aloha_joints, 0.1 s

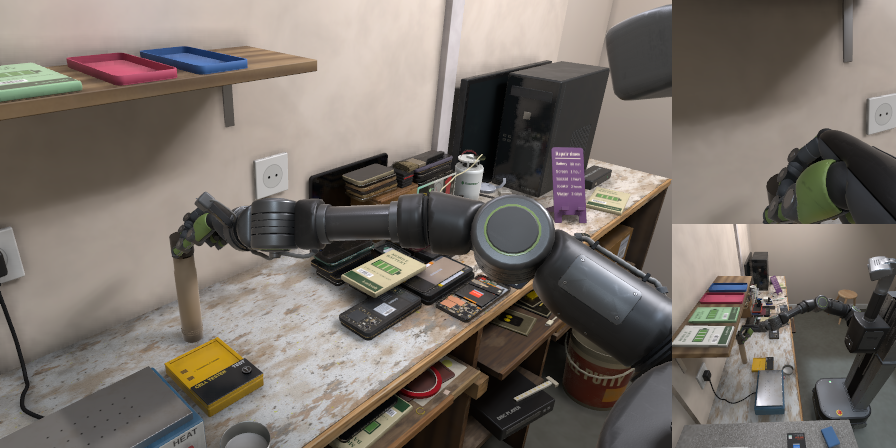R joints 114 1 47 47 77 30 -55, 763 45 956, 57 54 -62, 77 -62 16, 14, tips 13 29 116, 22 41 92, 8 78 118, -12 44 58, -25 42 54. Torso joints 615. Camera 51 399 1363, 64 -63 -44, -69 -72 2
[1.997, 0.022, 0.827, 0.824, 1.341, 0.529, -0.960, 0.16, 0.013, 0.029, 0.116, 0.022, 0.041, 0.092, 0.008, 0.078, 0.118, -0.012, 0.044, 0.058, -0.025, 0.042, 0.054, 0.615]

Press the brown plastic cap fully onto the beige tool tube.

[1.991, 0.020, 0.832, 0.818, 1.349, 0.529, -0.964, 0.01, 0.016, 0.043, 0.113, 0.022, 0.038, 0.090, 0.008, 0.072, 0.117, -0.012, 0.044, 0.057, -0.025, 0.042, 0.054, 0.615]
